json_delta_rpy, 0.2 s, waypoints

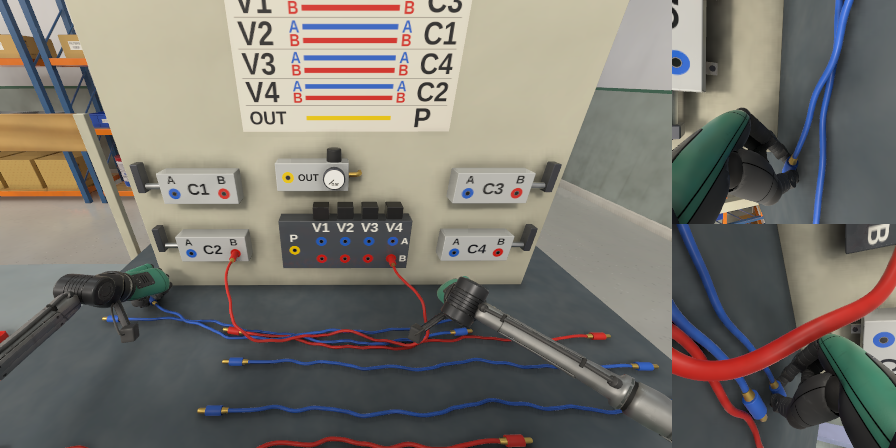R 616 -294 14, 14 -60 -79, 98 20 2, 1, tips 15 35 124, 16 58 126, 7 44 64, -10 41 57, -21 41 52. L 667 452 14, 38 48 -79, -80 60 -2, 2, tips 16 -34 124, 16 -57 127, 7 -45 63, -10 -43 56, -22 -42 51. Base. Head 0 22. Camera 137 0 501, 89 0 -46, 0 -100 0

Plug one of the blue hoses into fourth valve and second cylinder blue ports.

{"right": {"position": {"x": -0.9, "y": 0.0, "z": -1.4}, "rotation": {"roll": 0.0, "pitch": 0.4, "yaw": 0.0}, "grip": 0.00, "thumb": {"thumb_x": 4.9, "thumb_y": 34.0, "thumb_z": -17.0}, "index": {"index_x": 8.0, "index_y": -37.0, "index_z": -21.0}, "middle": {"middle_x": 0.0, "middle_y": 1.0, "middle_z": -1.4}, "ring": {"ring_x": -0.1, "ring_y": 0.2, "ring_z": -0.3}, "little": {"little_x": 0.3, "little_y": 0.9, "little_z": -0.9}}, "left": {"position": {"x": 0.1, "y": 1.0, "z": -0.4}, "rotation": {"roll": 0.0, "pitch": 0.3, "yaw": 0.0}, "grip": 0.00, "thumb": {"thumb_x": 5.0, "thumb_y": -37.0, "thumb_z": -19.0}, "index": {"index_x": 8.0, "index_y": 38.0, "index_z": -22.0}, "middle": {"middle_x": 0.0, "middle_y": 0.0, "middle_z": -0.2}, "ring": {"ring_x": -0.1, "ring_y": -0.3, "ring_z": -0.2}, "little": {"little_x": 0.4, "little_y": 0.0, "little_z": 0.0}}, "base": {"forward": 0.1, "left": 0.0, "turn_left": 0.0}}
